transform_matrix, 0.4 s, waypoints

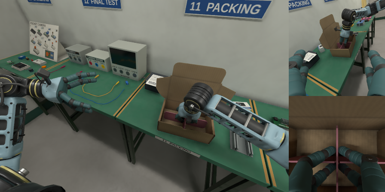R 528 -42 49, 38 0 -93, 3 -100 1, 3, tips 19 -9 130, 19 10 131, -19 10 130, -19 -9 131. L 380 312 230, 45 -86 -22, -88 -38 -30, 112, tips 19 66 131, 19 -66 131, -19 -66 131, -19 66 131. Base. Camera 132 28 504, 70 23 -67, 32 -95 0
right matrix: 0.925 0.030 0.378 0.528 0.030 -1.000 0.004 -0.042 0.378 0.008 -0.926 0.049; gripper: 0.003; thumb: 0.019 -0.009 0.130; index: 0.019 0.010 0.131; middle: -0.019 0.010 0.130; ring: -0.019 -0.009 0.131
left matrix: -0.172 -0.876 0.451 0.380 -0.329 -0.380 -0.864 0.312 0.928 -0.297 -0.223 0.230; gripper: 0.112; thumb: 0.019 0.066 0.131; index: 0.019 -0.066 0.131; middle: -0.019 -0.066 0.131; ring: -0.019 0.066 0.131
base: 0.000 0.000 0.000

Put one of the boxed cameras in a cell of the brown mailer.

right matrix: 0.925 0.030 0.378 0.529 0.031 -1.000 0.004 -0.042 0.378 0.008 -0.926 0.048; gripper: 0.016; thumb: 0.019 -0.016 0.130; index: 0.019 0.016 0.131; middle: -0.019 0.016 0.131; ring: -0.019 -0.016 0.131
left matrix: -0.173 -0.876 0.451 0.380 -0.330 -0.380 -0.864 0.312 0.928 -0.299 -0.223 0.230
